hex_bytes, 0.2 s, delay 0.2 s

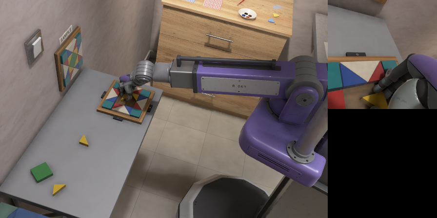R -36 1045 1030, -1 100 -9, -48 7 88, 20, tips 15 29 122, 24 64 123, 6 65 123, -8 29 64, -17 31 56. Base. Camera 1071, 9 73 68, 99 -12 0

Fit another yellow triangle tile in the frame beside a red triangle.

800800800800800800B2080080080080080080080080D80080C8048367F47FF823800800800
